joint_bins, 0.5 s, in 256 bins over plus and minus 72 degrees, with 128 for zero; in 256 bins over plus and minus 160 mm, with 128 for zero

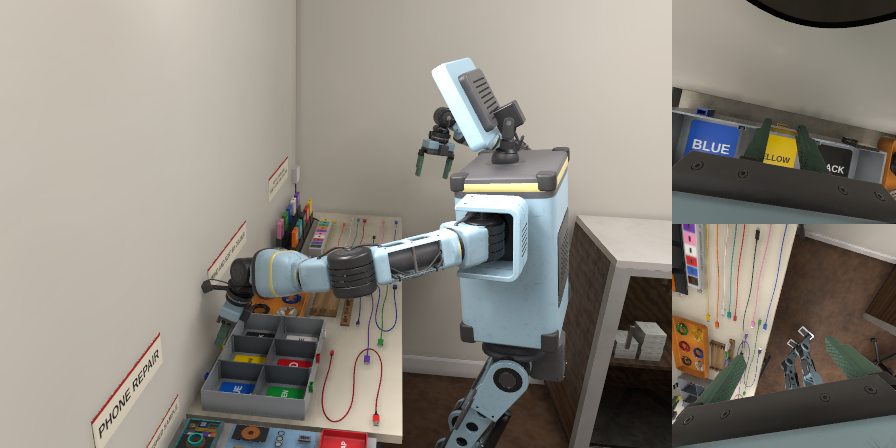R joints 92 84 -55 113 -75 106 -107, 346 -432 341, 9 15 -98, -63 -76 -17, 110. L joints 92 56 -100 69 -102 56 -140, 588 497 88, 35 12 -93, 35 -94 1, 35. Torso joints 508. Base. Camera -210 1465 872, 42 -84 -35, -89 -45 3

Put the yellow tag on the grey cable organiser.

128 128 128 128 128 128 128 255 126 127 128 126 128 126 127 57 128 128 128 128
